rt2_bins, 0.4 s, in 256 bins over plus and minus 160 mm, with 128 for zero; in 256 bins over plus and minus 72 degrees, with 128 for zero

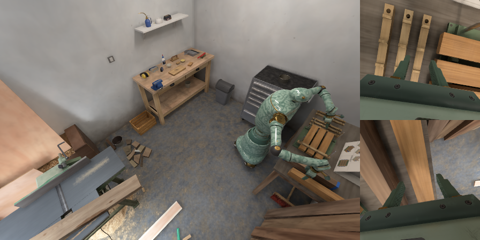R 496 -451 930, 0 0 -100, 0 -100 0, 75. L 483 288 897, 37 -1 -93, -1 -100 0, 46. Base. Camera 156 -1453 2236, -51 41 -75, 69 72 -8

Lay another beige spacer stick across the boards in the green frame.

0 128 128 128 128 128 128 82 129 128 122 128 128 128 149 128 128 128
